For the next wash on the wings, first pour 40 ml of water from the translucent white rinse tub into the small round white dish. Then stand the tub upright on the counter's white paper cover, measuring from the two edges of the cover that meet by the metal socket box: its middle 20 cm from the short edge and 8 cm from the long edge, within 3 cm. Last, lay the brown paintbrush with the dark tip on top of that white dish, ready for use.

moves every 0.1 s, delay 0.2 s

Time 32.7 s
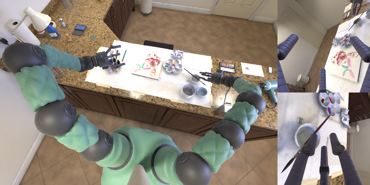C564 R629715392442555560462416539045e624626297 L479652387593507536532533411102e421576313

R526467471500499500523
R521473476500499500511
R515480482
R510486488
R505491493
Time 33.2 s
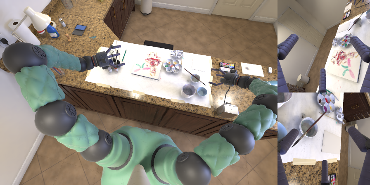C564 R639702382442555560462416539102e627617291 L479652387593507536532533411102e421576313

hold
hold
hold
hold
hold
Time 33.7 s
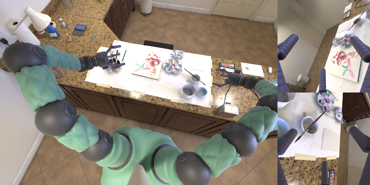C564 R642699379442555560462416539102e628615289 L479652387593507536532533411102e421576313

hold
hold
hold
hold
hold
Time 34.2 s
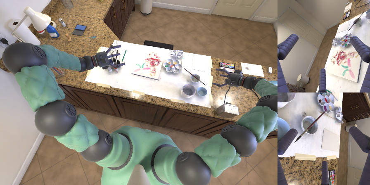C564 R642699379442555560461416539102e628615289 L479652387593507536532533411102e421576313

hold
hold
hold
hold
hold
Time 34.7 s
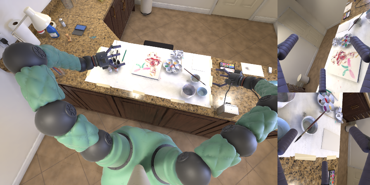C564 R642699379442555560461416539102e628615289 L479652387593507536532533411102e421576313

hold
hold
hold
hold
hold
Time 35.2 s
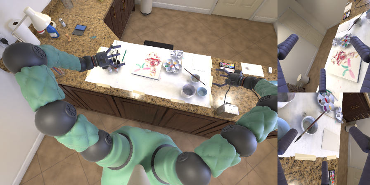C564 R642699379442555560461416539102e628615289 L479652387593507536532533411102e421576313

done
